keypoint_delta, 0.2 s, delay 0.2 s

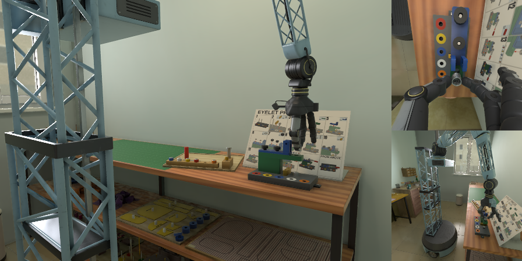R 388 178 1020, 2 100 4, 59 -4 80, 19, tips 0 -23 175, 30 99 175, 0 20 178, -30 99 175. Base. Camera 332, 0 12 99, 100 1 0

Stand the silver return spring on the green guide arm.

R494505504509499512492500489t500506498i500500500m500491497r500500500 B500500500
